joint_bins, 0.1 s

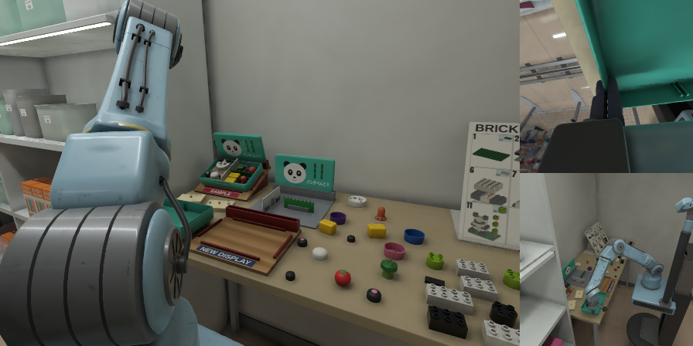R joints -34 50 26 95 -43 50 60, 406 432 43, 0 0 -100, 4 -100 0, 2. Torso joints 524. Base. Camera -58 -221 367, 84 46 -30, 47 -88 -3

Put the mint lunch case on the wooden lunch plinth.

136 121 132 138 123 126 130 0 128 128 128 128
